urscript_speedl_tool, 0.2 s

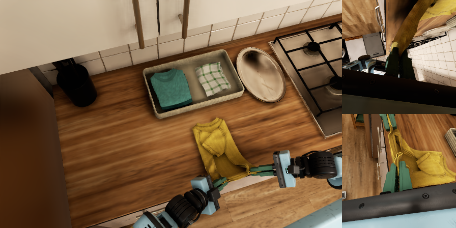R 294 913 207, -86 51 2, -23 -43 87, 4. L 180 912 171, 71 50 49, -30 -42 86, 4. Base. Camera 1944, 0 91 42, 100 -1 0

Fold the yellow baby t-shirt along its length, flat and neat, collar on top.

speedl(in_tool([0.016, 0.007, -0.011, 0.03, 0.02, 0.14]), a=5) # right
rq_move(251) # right
speedl(in_tool([-0.014, 0.010, -0.013, -0.01, -0.03, -0.10]), a=5) # left
rq_move(251) # left
set_base([0.000, 0.000, 0.00])
